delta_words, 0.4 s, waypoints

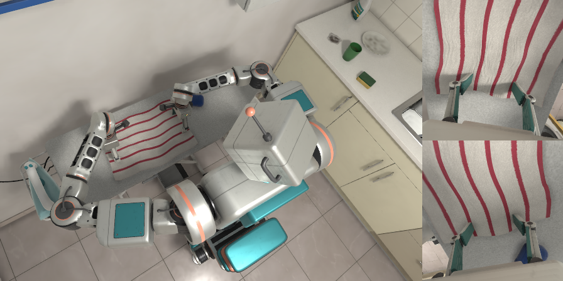R 50 1247 660, 0 100 0, -49 0 87, 102. L -246 1247 488, 0 100 0, 46 0 -89, 102. Camera 2141, 15 90 41, 99 -17 0

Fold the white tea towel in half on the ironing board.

R right 1 up 1 tipaway 0 close 19 L near 1 tipaway 0 close 19
